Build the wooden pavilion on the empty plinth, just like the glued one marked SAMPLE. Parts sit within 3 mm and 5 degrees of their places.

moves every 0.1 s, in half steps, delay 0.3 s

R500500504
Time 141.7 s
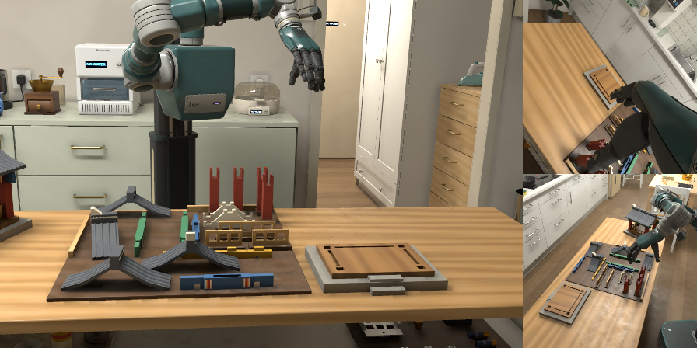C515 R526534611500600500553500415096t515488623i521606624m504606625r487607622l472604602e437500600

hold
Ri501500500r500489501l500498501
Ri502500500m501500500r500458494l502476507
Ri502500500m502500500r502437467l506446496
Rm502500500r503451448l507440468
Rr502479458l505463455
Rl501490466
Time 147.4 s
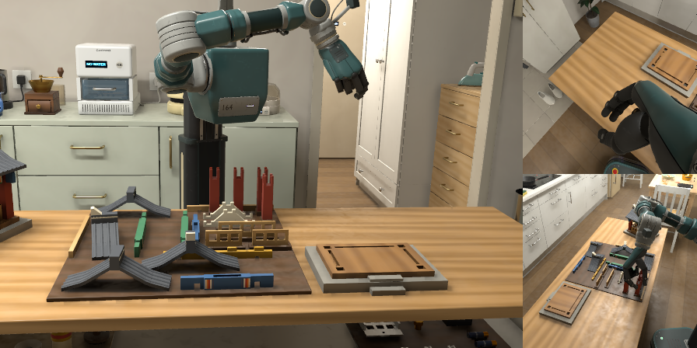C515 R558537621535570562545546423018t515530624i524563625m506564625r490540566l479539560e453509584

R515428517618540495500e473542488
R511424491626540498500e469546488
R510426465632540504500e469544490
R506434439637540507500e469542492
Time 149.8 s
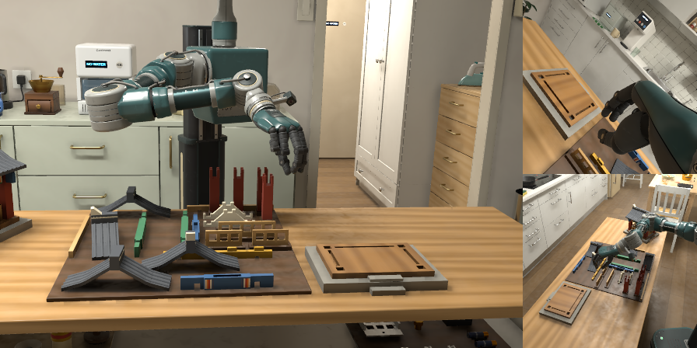C515 R517573553519594471553465422018t515530624i524563625m506564625r490540566l479539560e412549583

R451528513519528509500
R463520510514522507500
R473512510508514505500
R482506507504508504500
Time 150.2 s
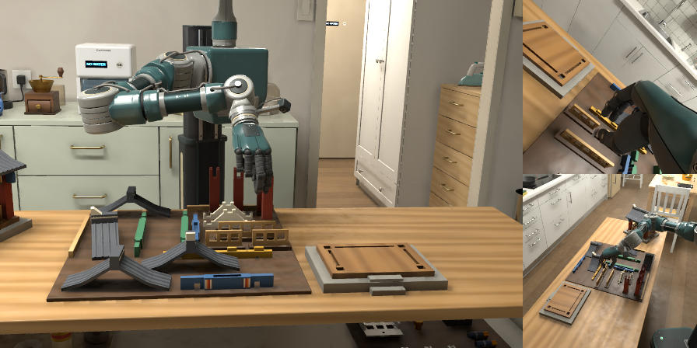C515 R499585555505600492524491403018t515530624i524563625m506564625r490540566l479539560e407551585

hold
R500500502502500502500
hold
hold
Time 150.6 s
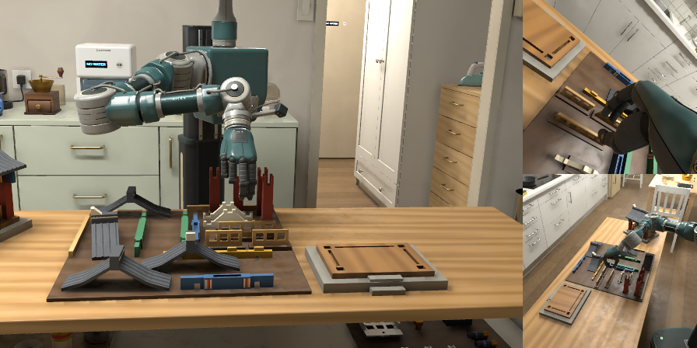C515 R493589557501600499514499401018t515530624i524563625m506564625r490540566l479539560e405551586

hold
hold
R510502505498500500500
R516506507
R514506507
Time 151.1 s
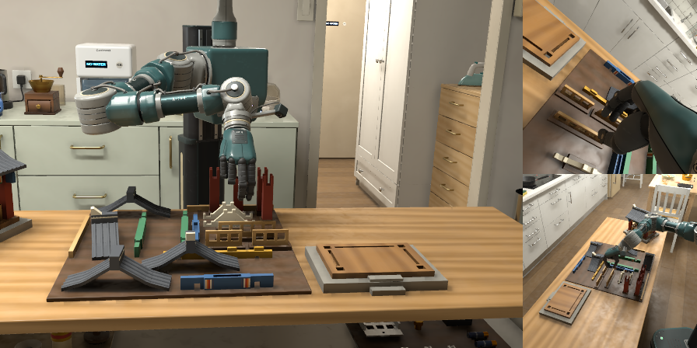C515 R492589557500600501513501401018t515530624i524563625m506564625r490540566l479539560e406551586

hold
hold
hold
R498522502500500498500
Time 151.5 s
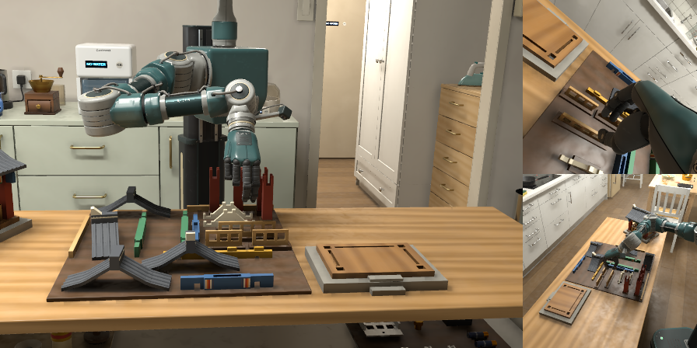C515 R494590557500600500513500401018t515530624i524563625m506564625r490540566l479539560e408552585

R498544500502500496500
R498556500502500496500
R500554502
R500546504
R502534504
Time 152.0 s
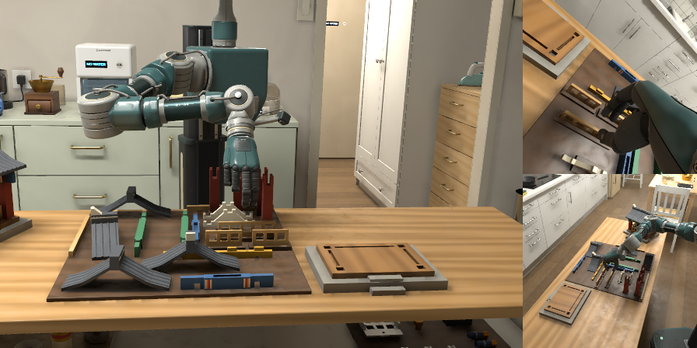C515 R494595557501600501513500401018t515530624i524563625m506564625r490540566l479539560e407554586

R500518502
hold
hold
hold
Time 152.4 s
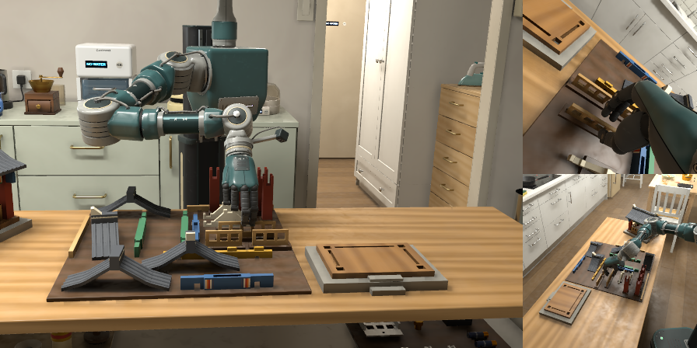C515 R494605557502600501513501401018t515530624i524563625m506564625r490540566l479539560e406558587

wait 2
Rt500505500i500495500m500496500
hold
Ri500495500m500495500
Rt500504500i500495500m500495500
Ri500495500m500495500
